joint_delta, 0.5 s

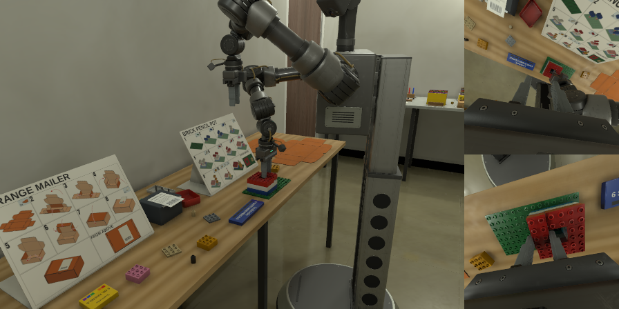R joints 86 -7 -117 111 -66 -12 44, 339 4 71, 0 0 -100, 29 96 0, 30. L joints 132 18 -109 115 -68 34 3, 440 121 400, 0 0 -100, -7 -100 0, 40. Torso joints 763. Base. Camera 79 1378 633, 27 -91 -32, -96 -28 -3

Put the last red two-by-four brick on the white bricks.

R492499495494503494495470 L500500500499500500499500 B500500500
